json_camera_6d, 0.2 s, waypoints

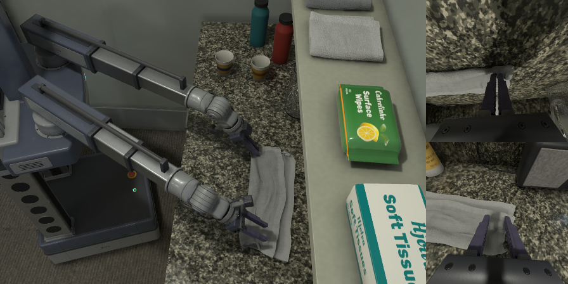R 149 264 1182, 72 47 50, -11 80 -59, 33. L 149 29 1401, 55 56 62, 14 -79 59, 4. Camera 1174, -1 -60 -80
{"right": {"position": [0.149, 0.264, 1.182], "rotation": [0.681, -0.376, -0.628, -0.108, 0.797, -0.594], "gripper": 0.033}, "left": {"position": [0.149, 0.029, 1.401], "rotation": [-0.826, 0.239, 0.510, 0.136, -0.794, 0.593], "gripper": 0.004}}

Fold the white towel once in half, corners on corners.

{"right": {"position": [0.152, 0.268, 1.183], "rotation": [0.693, -0.357, -0.626, -0.125, 0.796, -0.593], "gripper": 0.033}, "left": {"position": [0.153, 0.032, 1.403], "rotation": [-0.837, 0.229, 0.498, 0.136, -0.794, 0.593], "gripper": 0.040}}
